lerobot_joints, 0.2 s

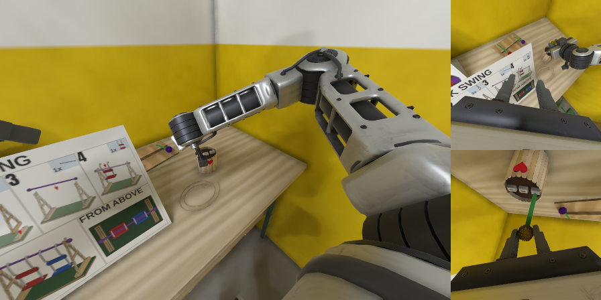R joints 109 36 -117 112 -137 84 -101, 556 -208 944, 75 -36 -56, 12 90 -42, 29. L joints 107 53 -67 124 -86 77 37, 409 99 1119, 54 -46 -71, -65 -76 0, 44. Torso joints 328. Base. Camera 113 -47 1217, 68 -44 -59, -54 -84 0
{"right_j1.pos": 109.2, "right_j2.pos": 36.0, "right_j3.pos": -117.2, "right_j4.pos": 111.6, "right_j5.pos": -136.9, "right_j6.pos": 83.8, "right_j7.pos": -100.7, "right_grip.pos": 27, "left_j1.pos": 107.1, "left_j2.pos": 52.9, "left_j3.pos": -67.4, "left_j4.pos": 124.0, "left_j5.pos": -86.2, "left_j6.pos": 76.5, "left_j7.pos": 36.9, "left_grip.pos": 40, "t1.pos": 328.2, "forward.pos": 0.0, "left.pos": 0.0, "turn_left.pos": 0.0}

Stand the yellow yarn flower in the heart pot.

{"right_j1.pos": 108.8, "right_j2.pos": 35.9, "right_j3.pos": -117.4, "right_j4.pos": 111.4, "right_j5.pos": -137.2, "right_j6.pos": 83.6, "right_j7.pos": -100.5, "right_grip.pos": 0, "left_j1.pos": 107.1, "left_j2.pos": 52.9, "left_j3.pos": -67.4, "left_j4.pos": 123.9, "left_j5.pos": -86.2, "left_j6.pos": 76.5, "left_j7.pos": 36.9, "left_grip.pos": 40, "t1.pos": 328.2, "forward.pos": 0.0, "left.pos": 0.0, "turn_left.pos": 0.0}
